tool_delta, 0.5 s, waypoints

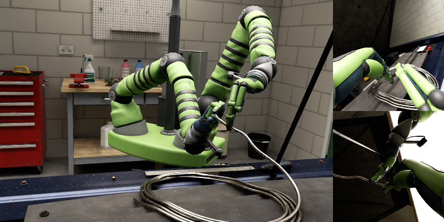R 127 192 797, -21 -24 -95, 46 -88 12, 0, tips 18 34 146, 15 58 144, 7 34 70. L 172 201 771, -33 84 -43, 34 54 77, 0, tips 14 -34 146, 15 -50 144, 7 -36 66. Camera 368, 1 22 97, 100 -5 0

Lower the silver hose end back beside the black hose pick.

R499500500500500502507t500490501i500507500m500500502 L498500500500500500501t503467494i505530483m500499499
